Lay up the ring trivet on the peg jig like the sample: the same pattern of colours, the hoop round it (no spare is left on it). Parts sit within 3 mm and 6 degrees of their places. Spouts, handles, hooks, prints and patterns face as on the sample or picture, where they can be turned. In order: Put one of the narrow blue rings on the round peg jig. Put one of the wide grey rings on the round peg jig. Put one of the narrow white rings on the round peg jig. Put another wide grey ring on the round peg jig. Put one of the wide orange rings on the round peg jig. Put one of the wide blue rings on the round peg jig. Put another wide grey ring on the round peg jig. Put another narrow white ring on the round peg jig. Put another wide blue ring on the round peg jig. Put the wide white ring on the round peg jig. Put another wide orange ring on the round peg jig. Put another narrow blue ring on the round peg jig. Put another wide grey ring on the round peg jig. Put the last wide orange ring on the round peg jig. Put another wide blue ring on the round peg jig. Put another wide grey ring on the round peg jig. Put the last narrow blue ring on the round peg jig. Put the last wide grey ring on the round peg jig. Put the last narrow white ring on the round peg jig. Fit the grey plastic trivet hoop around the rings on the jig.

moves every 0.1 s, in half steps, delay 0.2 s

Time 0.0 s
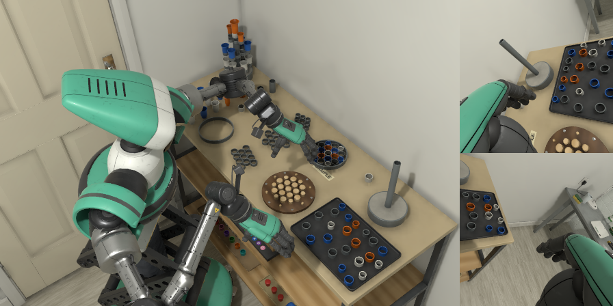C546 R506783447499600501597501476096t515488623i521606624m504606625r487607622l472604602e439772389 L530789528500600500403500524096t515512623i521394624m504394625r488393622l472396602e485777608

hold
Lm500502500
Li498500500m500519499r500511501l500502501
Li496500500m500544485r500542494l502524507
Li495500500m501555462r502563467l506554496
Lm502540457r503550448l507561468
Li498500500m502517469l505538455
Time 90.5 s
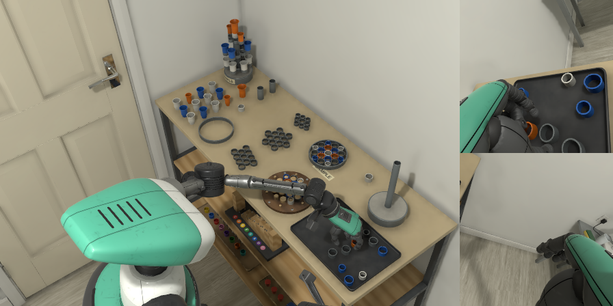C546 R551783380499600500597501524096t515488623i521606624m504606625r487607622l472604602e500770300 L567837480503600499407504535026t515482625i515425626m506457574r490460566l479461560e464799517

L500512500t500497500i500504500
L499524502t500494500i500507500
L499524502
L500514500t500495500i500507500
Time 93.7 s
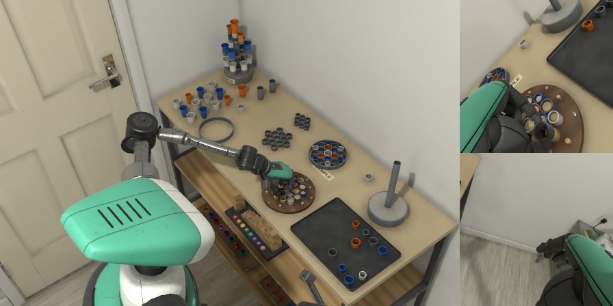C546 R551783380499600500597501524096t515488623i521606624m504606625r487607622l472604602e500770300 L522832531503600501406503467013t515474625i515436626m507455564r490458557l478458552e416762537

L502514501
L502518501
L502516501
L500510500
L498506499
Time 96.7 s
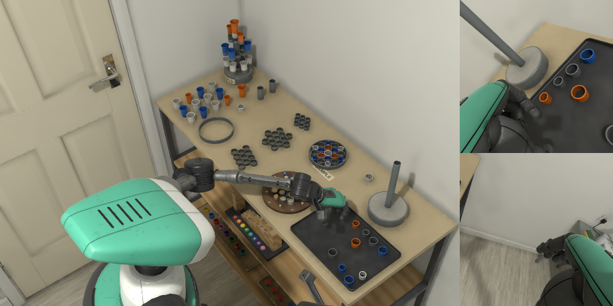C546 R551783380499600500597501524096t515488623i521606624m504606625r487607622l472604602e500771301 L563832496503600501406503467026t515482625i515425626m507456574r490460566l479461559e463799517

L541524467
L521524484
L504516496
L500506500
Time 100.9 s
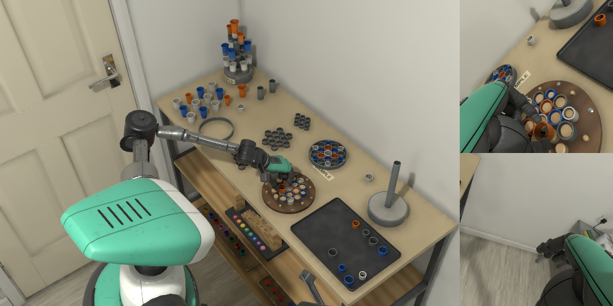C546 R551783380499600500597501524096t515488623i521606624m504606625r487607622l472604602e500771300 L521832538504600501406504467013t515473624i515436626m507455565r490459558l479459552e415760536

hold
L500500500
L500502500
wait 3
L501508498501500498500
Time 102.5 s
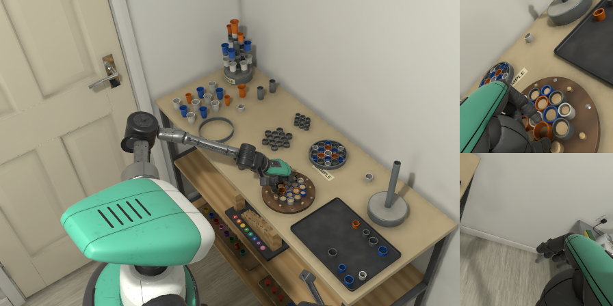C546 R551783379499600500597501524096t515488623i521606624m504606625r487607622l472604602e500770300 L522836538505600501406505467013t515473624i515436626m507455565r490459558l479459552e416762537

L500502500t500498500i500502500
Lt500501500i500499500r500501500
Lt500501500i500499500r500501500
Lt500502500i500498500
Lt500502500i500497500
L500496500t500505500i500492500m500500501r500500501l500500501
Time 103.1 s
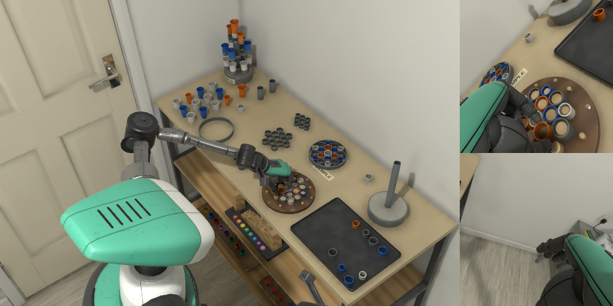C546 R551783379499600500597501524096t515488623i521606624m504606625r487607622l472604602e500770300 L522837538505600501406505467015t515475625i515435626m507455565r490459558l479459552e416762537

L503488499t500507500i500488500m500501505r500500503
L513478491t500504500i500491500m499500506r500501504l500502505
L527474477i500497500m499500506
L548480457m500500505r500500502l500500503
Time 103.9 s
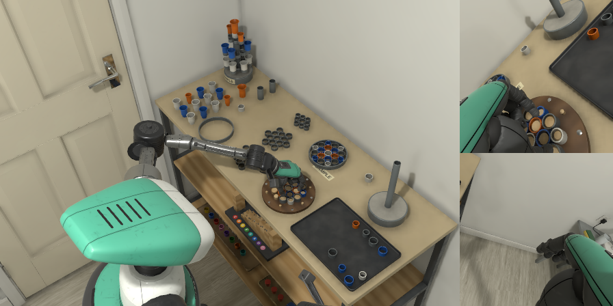C546 R551783380499600500597501524096t515488623i521606624m504606625r487607622l472604602e500771301 L533832529505600501406505466026t515481625i515425626m506456574r490460563l479461558e426780536

L588498425r500500502
L587498427
L587498427
L585498426
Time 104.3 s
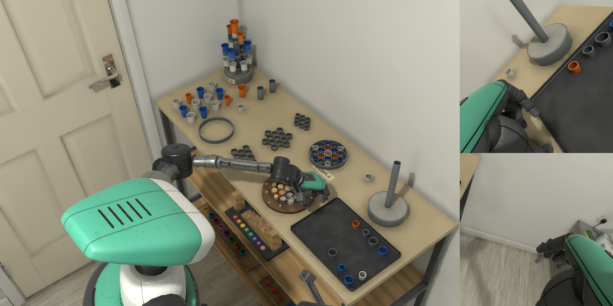C546 R551783380499600500597501524096t515488623i521606624m504606625r487607622l472604602e500771301 L551832514504600501406504466026t515481625i515425626m506456574r490460566l478461560e447795528

L585498426500502500500
L587498427
L587498427e588494434
L587500427e584486430
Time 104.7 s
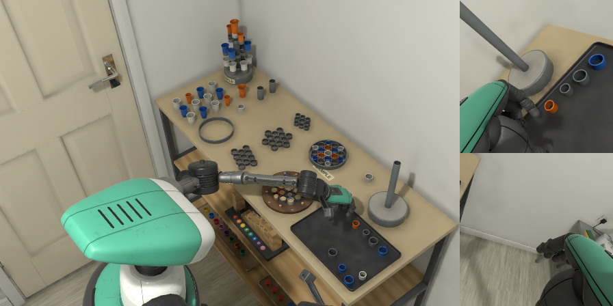C546 R551783380499600500597501524096t515488623i521606624m504606625r487607622l472604602e500771301 L569832499503600501406504467026t515481625i515425626m506456574r490460566l479461560e467799515

L584502430
L576510437501500498500
L563518449
L540524468
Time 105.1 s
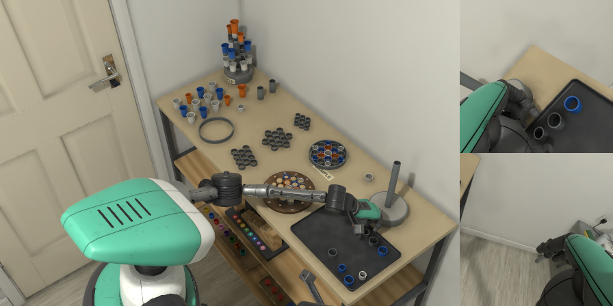C546 R551783379499600500597501524096t515488623i521606624m504606625r487607622l472604602e500770300 L586832484503600501406503467026t515481625i515425626m506456574r490460566l479461560e483796500

L520526486
L506520496
L502508501
hold
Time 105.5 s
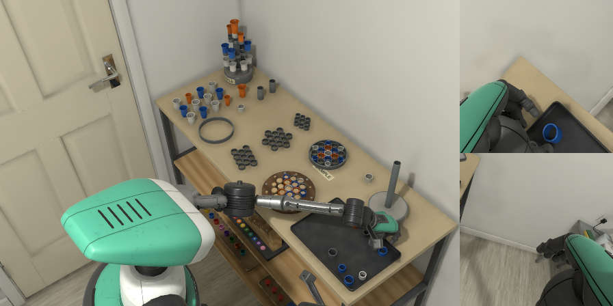C546 R551783379499600500597501524096t515488623i521606624m504606625r487607622l472604602e500770300 L594837478503600501406504467026t515481625i515425626m506456574r490460566l479461560e487795492

hold
L498514499t500496500i499503500
L498526499t500494500i499505500
L498526499t500494500i500506500
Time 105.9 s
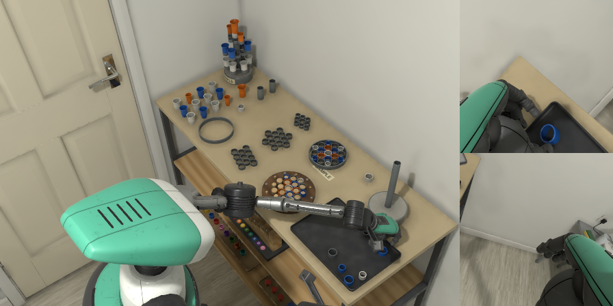C546 R551783379499600500597501524096t515488623i521606624m504606625r487607622l472604602e500770300 L594838478504600501406504467026t515481625i515425626m506456574r490460566l479461560e487796492

L500514500t500495500i500506500
L500506500t500495500i500506500
Lt500495500i500506500
Lt500495500i501506500
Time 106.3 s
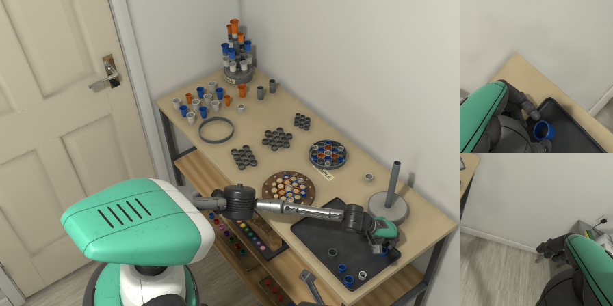C546 R551783380499600500597501524096t515488623i521606624m504606625r487607622l472604602e500770300 L594842478504600501406504467015t515474625i515432626m506456574r490460566l479461560e487797492

Lt500497499i500504499
Lt501493498i501508498m500500498r500500498l500500498
L500498500t501492497m500500497r500500497l501500497
L500488500t501490498i501509498m500500497r500500497
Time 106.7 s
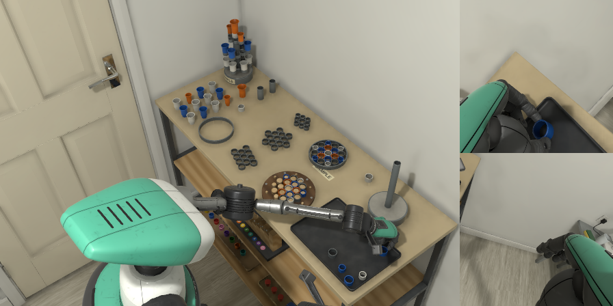C546 R551783379499600500597501524096t515488623i521606624m504606625r487607622l472604602e500770300 L594842478504600501406504467012t515472625i515435626m506456574r490460566l479461560e487797492

L499474502m500500497r500500497l501499497
L496460503t500492499m500500497r500500497
L490452506
L472454526t501491498m500500497r500500497l500500498
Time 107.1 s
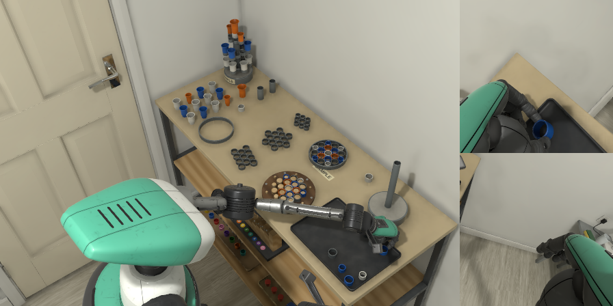C546 R551783379499600500597501524096t515488623i521606624m504606625r487607622l472604602e500770300 L594839478504600501406504467011t515472625i515435626m507456570r490460562l479460556e487796493

L449460549e462502564
L430478566m500500497r500499498l500500498e441510578
L420492572499500502500e431512577
L416502575
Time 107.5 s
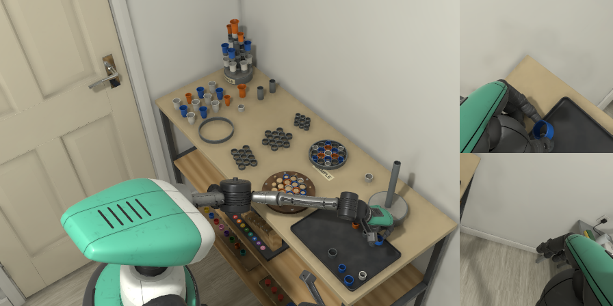C546 R551783379499600500597501524096t515488623i521606624m504606625r487607622l472604602e500770300 L587830484504600501406505467011t515472625i515435626m507456567r490460559l479460554e480796504

L419500574m500500498r500499499l500499499
L419502574
L418502576
L418502576
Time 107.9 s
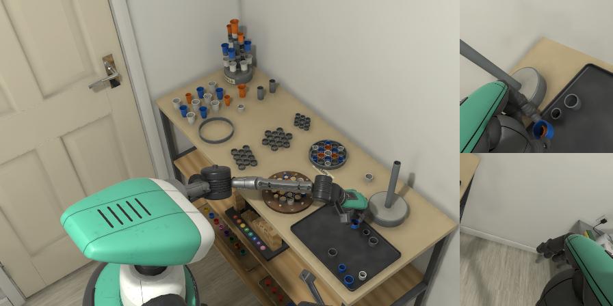C546 R551783380499600500597501524096t515488623i521606624m504606625r487607622l472604602e500770300 L570830499504600501406505467011t515472625i515435626m507456565r490459558l478459552e463798518

L418502576
L419500574e409462549
L418500576e409450544
L418500576e407440539
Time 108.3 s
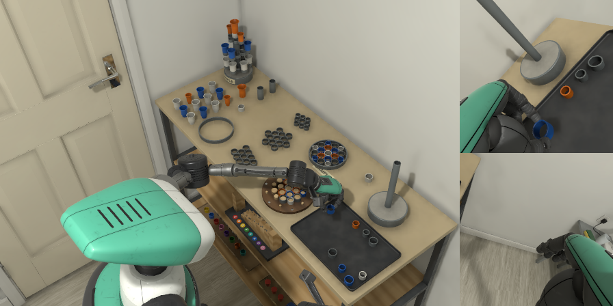C546 R551783380499600500597501524096t515488623i521606624m504606625r487607622l472604602e500770300 L554830515504600502406505467011t515472625i515435626m507456564r490458557l478459552e445794529

L419502574499500502500e411430532
L419502574
L422502573497498501500
L427504567
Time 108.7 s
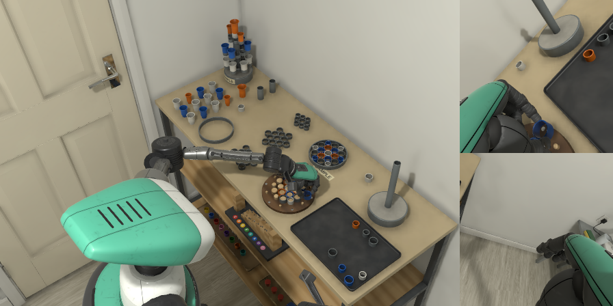C546 R551783380499600500597501524096t515488623i521606624m504606625r487607622l472604602e500771301 L537830530504600502406504467011t515472625i515435626m507456564r490458557l478459552e426779536

L439506557
L456510541
L472514526
L488510512
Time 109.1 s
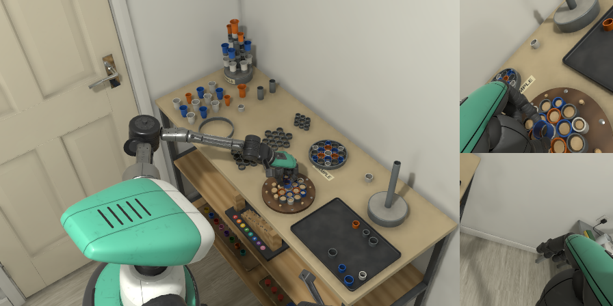C546 R551783380499600500597501524096t515488623i521606624m504606625r487607622l472604602e500771301 L523831543504600501406504467011t515472625i515435626m507456564r490458557l478459552e416761537

hold
hold
L500498500
L500500500
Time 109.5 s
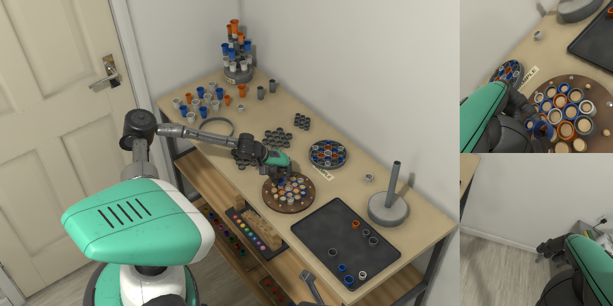C546 R551783380499600500597501524096t515488623i521606624m504606625r487607622l472604602e500771300 L521832545504600501406504467011t515472625i515435626m507456564r490458557l478459552e415759536

L500508500
L500516500
L499518502
L499514502
L500508500
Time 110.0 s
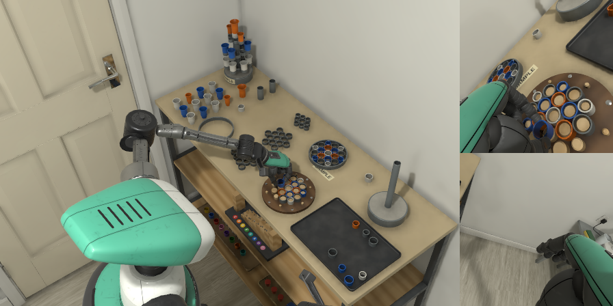C546 R551783380499600500597501524096t515488623i521606624m504606625r487607622l472604602e500771301 L521835545504600501406504467011t515472625i515435626m507456564r490458557l478459552e415761537

L498504499
L498502499
hold
hold
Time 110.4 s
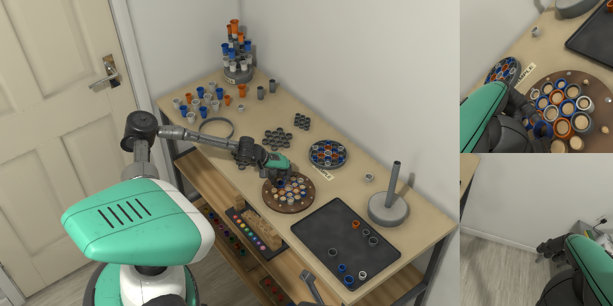C546 R551783380499600500597501524096t515488623i521606624m504606625r487607622l472604602e500771301 L521836545504600501406504467011t515472625i515435626m507456564r490458557l478459552e416761537

L500502500t501496499i501504499
Lt499500500i500501500
L500502500t500501500i500499500
Lt500501500i500498500
Lt500502500i500498500
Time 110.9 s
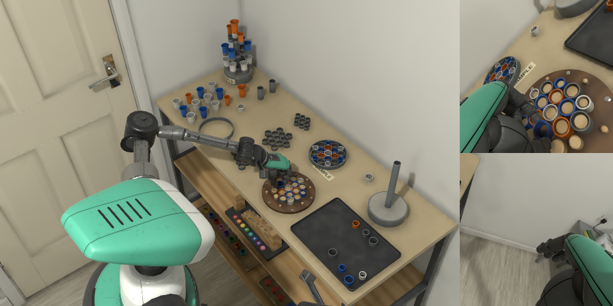C546 R551783380499600500597501524096t515488623i521606624m504606625r487607622l472604602e500771301 L521837545504600501406504467013t515473625i515434626m507456564r490458557l478459552e416761537

L500498500t500503500i500497500
L500492500t500507500i500493500m500501503r500500502l500501502
L501486498t500507499i500492499m500500506r500500504l501502503
L506478487i500495499m500500506r500501503l501503503
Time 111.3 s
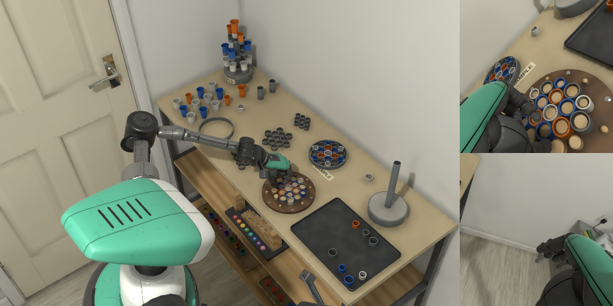C546 R551783380499600500597501524096t515488623i521606624m504606625r487607622l472604602e500771301 L521836545504600501406504467019t515477625i515430626m507456565r490458558l478459553e416761537

L513476473m499500506r500503504l500501504
L527480449m499500504r500502504l500500504
L539490426t501500500m500500503
L548494412
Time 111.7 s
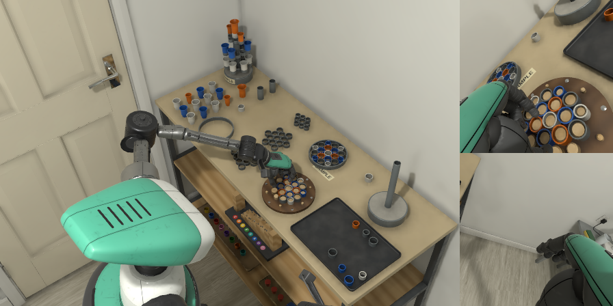C546 R551783380499600500597501524096t515488623i521606624m504606625r487607622l472604602e500771301 L523832540504600501406504467026t514482624i515425625m506457572r491461563l479461558e417763537

L548498408m500500501r500499501l500500501
L549496406
L549498406502502501500r500499501
L550498404e573572474
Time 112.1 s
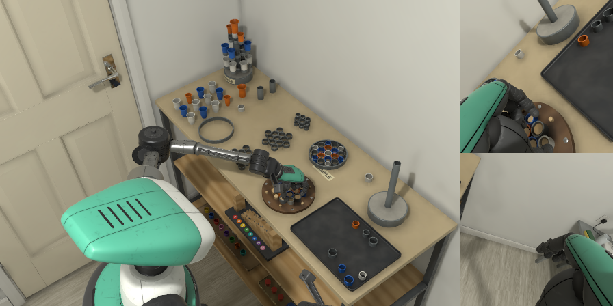C546 R551783380499600500597501524096t515488623i521606624m504606625r487607622l472604602e500771301 L533832521503600501406503466026t515482624i515425625m506457574r491460565l478461559e426781535

L549498406
L549498406501500498500
L549500406
L549500406
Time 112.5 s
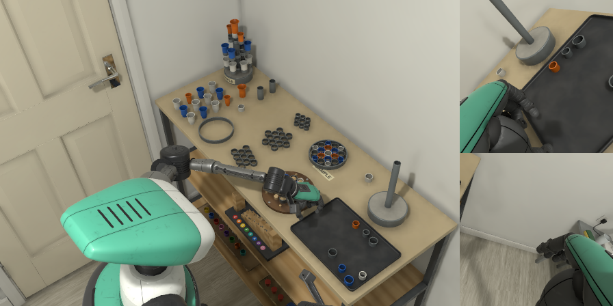C546 R551783380499600500597501524096t515488623i521606624m504606625r487607622l472604602e500770301 L543832502503600501406503467026t515482624i515425625m506457574r491460566l478461559e442795529

L547504409
L542512418
L535520433
L521526457
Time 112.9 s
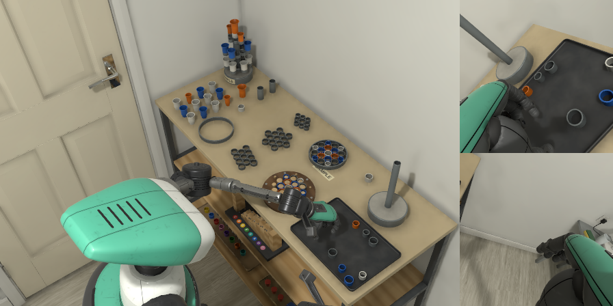C546 R551783379499600500597501524096t515488623i521606624m504606625r487607622l472604602e500770301 L553833483503600501406504467026t515482624i515425625m506457574r491460566l478461559e457803518

L511524478
L503516495
hold
hold
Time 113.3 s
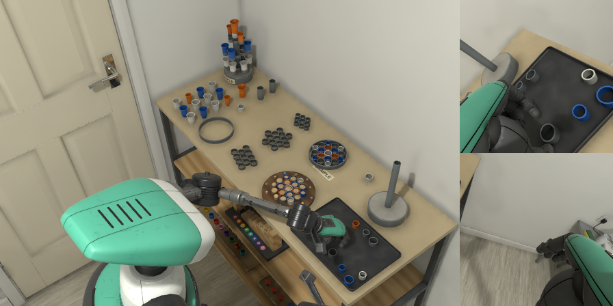C546 R551783380499600500597501524096t515488623i521606624m504606625r487607622l472604602e500770300 L556838477503600501406504467026t515482624i515425625m506457574r491460566l478461559e461806514

hold
hold
hold
L500498500
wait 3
L500510500t500495500i500504500
L500522500e497500501
L500524500i500504500
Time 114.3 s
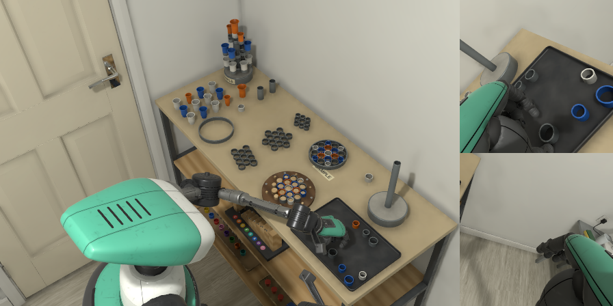C546 R551783379499600500597501524096t515488623i521606624m504606625r487607622l472604602e500770300 L556838477504600501406504467026t515482624i515425625m506457574r491460566l478461559e460806514

L500514500t500497500i500504500
Lt500497500i500504500
Lt500497500i500504500
L500500500t500496500i500504500
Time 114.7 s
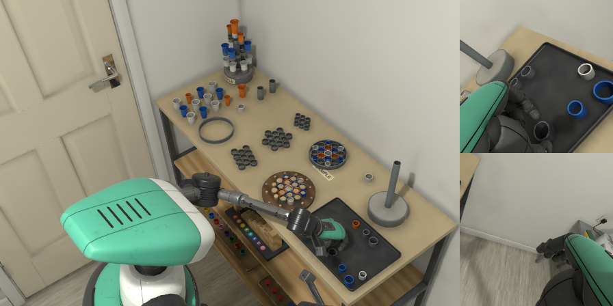C546 R551783380499600500597501524096t515488623i521606624m504606625r487607622l472604602e500770300 L556842477503600501406504467018t515476624i515430625m506457574r491460566l478461559e460807514

Li500504500
Lt500496500i500504500
L500498500t500499500i500501500
L500488500t500495499i501505499m500500499r499500499l501500499
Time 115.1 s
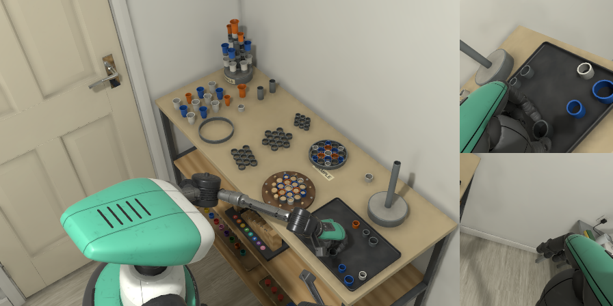C546 R551783380499600500597501524096t515488623i521606624m504606625r487607622l472604602e500770300 L556842477503600501406504467013t516473624i515434625m506457574r491460566l478461559e460807514

L500474500t500494498i501507498m500500497r500500497l501500497
L496458503t500493498i501508498r500500497
L492450512m500500497r500500497l501500497
L480452541t500493499m500500497r500500497l500500497
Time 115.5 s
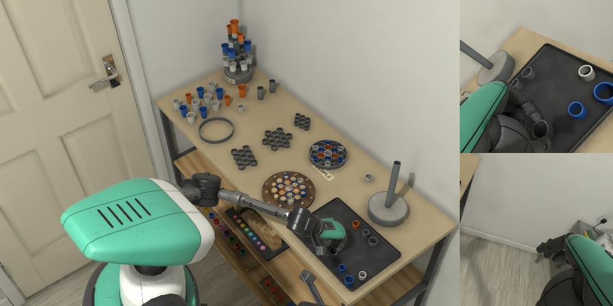C546 R551783380499600500597501524096t515488623i521606624m504606625r487607622l472604602e500770300 L556839477503600501406504467012t516472624i516435625m506456572r490460564l479461558e461806514

L465464572m500500497r500500497
L456480594m500500497r500500497l500499498
L452494601e421460557
L449500604m500500497r500499498l500499499e415452554
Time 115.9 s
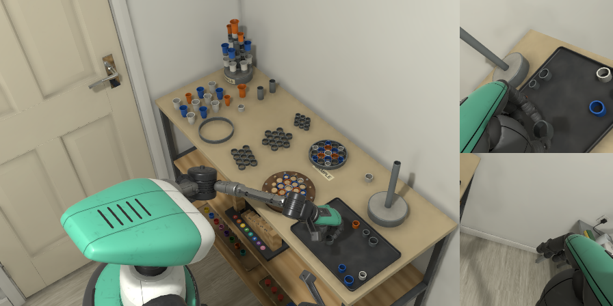C546 R551783379499600500597501524096t515488623i521606624m504606625r487607622l472604602e500770300 L551830487504600501406504467012t515472624i516435625m506456568r490460560l479461554e452801522

L448500606e414444549
L448500606
L449500604m500499499r499499499l500499499
L449500604
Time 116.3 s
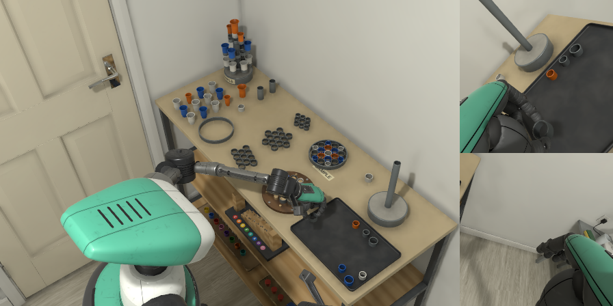C546 R551783380499600500597501524096t515488623i521606624m504606625r487607622l472604602e500771300 L541829509504600502406504467012t515472624i516435625m506456565r491459558l479460553e435790533

L450502607
L450502607
L449502604499498502500
L454504593
